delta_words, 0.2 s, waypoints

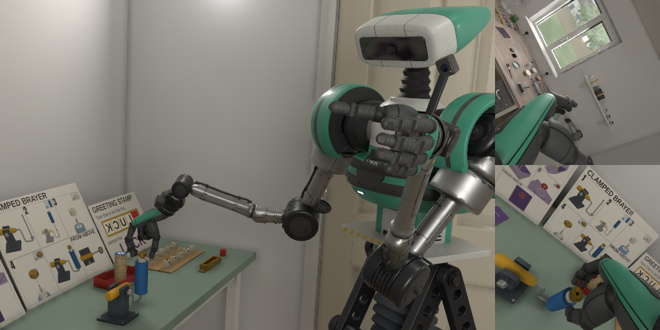R -262 511 1648, 0 100 -1, -95 0 30, 36, tips 15 21 124, 24 73 125, 6 73 125, -9 39 64, -22 39 59. L 139 49 737, -91 -15 -38, -36 -14 92, 96, tips 15 12 123, 21 -106 124, 4 -106 125, -13 -107 122, -28 -104 102. Base. Camera 658, 1 15 99, 100 -5 0

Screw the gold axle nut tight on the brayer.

R up 1 away 3 ccw 27 tipleft 1t500500500m500500500r499501501l500500500 L right 0 B500500500
